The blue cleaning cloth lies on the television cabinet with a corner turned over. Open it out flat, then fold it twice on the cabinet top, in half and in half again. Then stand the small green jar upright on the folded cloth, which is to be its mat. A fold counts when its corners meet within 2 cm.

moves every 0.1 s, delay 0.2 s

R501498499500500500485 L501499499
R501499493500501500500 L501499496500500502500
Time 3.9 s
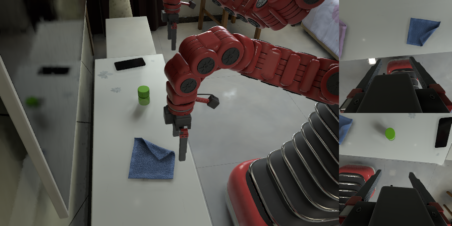C543 R503662532500600500482500598080e548600515 L508662388500600500483500598080e554599405

R499501484500503500470 L502498492499499505500
R497503469500506500500 L507498481499499507500
R495504454500508500483 L513497468499498507500
R494506440500511500500 L520498455498499506500e510514494
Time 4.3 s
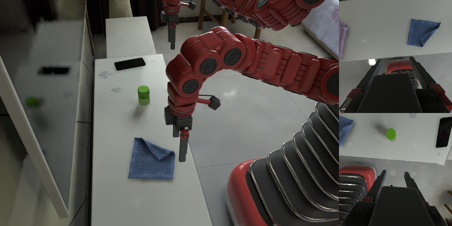C543 R502663529500600500484500599050e549600514 L508662387497600500482500598080e554599405

R493507429500513500500 L523497446498499505500e506514486
R492508422500514500500 L523496444498499505500e504513481
R492509419499515500500 L522496446499499504500e502506478
R492509418499515500500 L520496453499499503500e502504480
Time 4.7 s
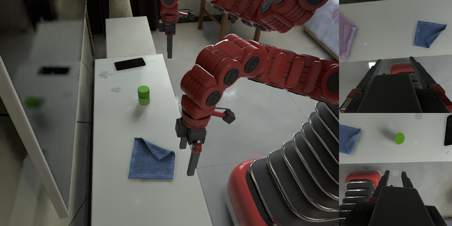C543 R500665511500600501496499600035e549602509 L514661374491600498481500598080e558602404

R492509418499516500500 L516497462499499503500e500502482
R492509418499516500500 L511497474e500500488
R492509418499516500500
R492509418500515500500 L503499493499500500500
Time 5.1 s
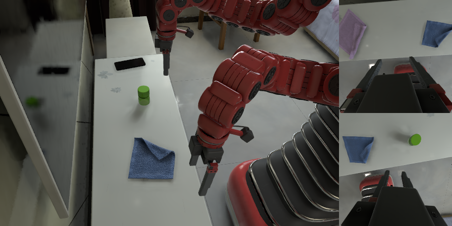C543 R498668486500600500512499599035e545606499 L520660360487599498480499598080e559604398

R492509418500515500500e481503447 L502499498
R492509419500515501500e483502443
R492509419500516501500e483501440
R493508424500515500500e486502439 L501499500e499500500
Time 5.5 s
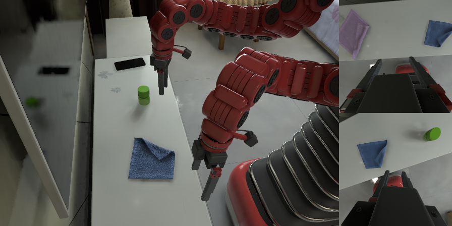C543 R495671461500600500528500596035e539609483 L520660357486599497480500598080e559604397

R494507431500513500500e488500442 Le499500500
R495505445500510501500e492499451 Le499499499
R496503460500507501500
R498501475
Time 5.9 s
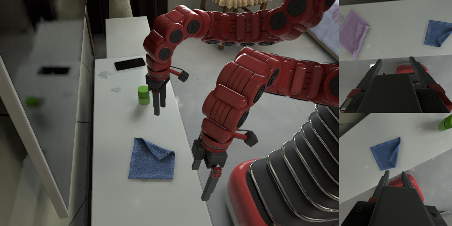C543 R493674438501600500543499590035e535609465 L520660357486599497480500598080e559604397

hold
hold
hold
hold
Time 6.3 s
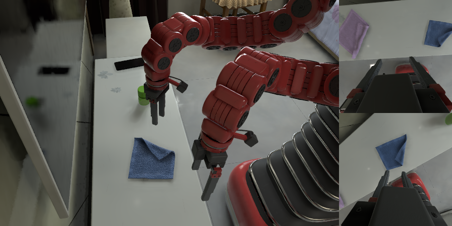C543 R492675429500600500547500588035e533609455 L521660357486599497480500598080e559603397

hold
hold
hold
R501498501 L501498500
hold
hold
R500498500500501500500
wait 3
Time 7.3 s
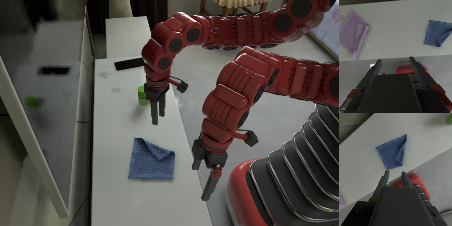C543 R492675429500600500547500588035e534609455 L521660357486599497480500598080e559603397

R501499500
R501502500e500504500 L501502500e499504499
R501508500e500510500 L501508500e499510499
R501516500e500517500 L501516500e499518499
R501523501e500523500 L501523500e500524499
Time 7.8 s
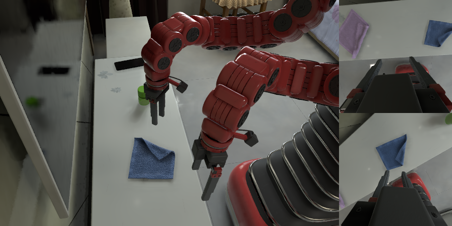C543 R492675429500600500547500588035e533609455 L521660357486599497480500598080e559603397

R501529500e501527499 L501529501e501528499
R501527500e501526499 L501528501e501527500
R501526500e500525499 L501527501e500526500
R501525500e500525499 L501526500e499526499
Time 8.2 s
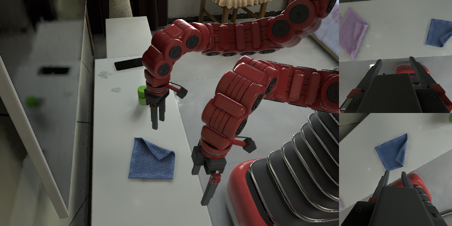C543 R492681429500600500548500588035e534615455 L521667357487599497480500598080e559610397

R500525500e500526499 L501525500e499526499
R500523500e499524499 L501523500e499525499
R500522500e500523499 L501522500e499524499
R501521500e500522500 L501521500e499523500
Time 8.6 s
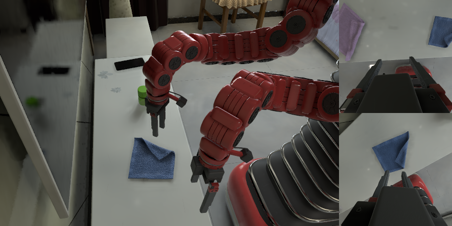C543 R492690429500600500548500588035e534623455 L521675357486599497480500598080e559618397

R501523500e500524500 L501523500e499524500
R501524500e500525500 L500524500e498524500
R501525500e500527500 L500525500e499527499
R501525500e500525499 L500524500e499526499
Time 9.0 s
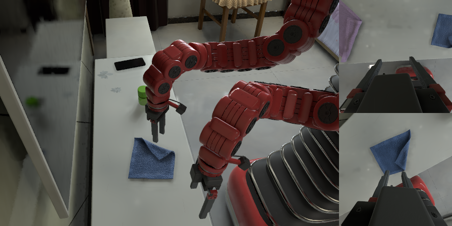C543 R492697429500600500547500588035e534630455 L521683357486599497480500598080e559625397

R500523500e500524499 L501523500e499525499
R500523500e500523499 L501523501e499524500
R500522500e499524500 L501523500e499524500
R501523500e500524500 L501523500e499525500
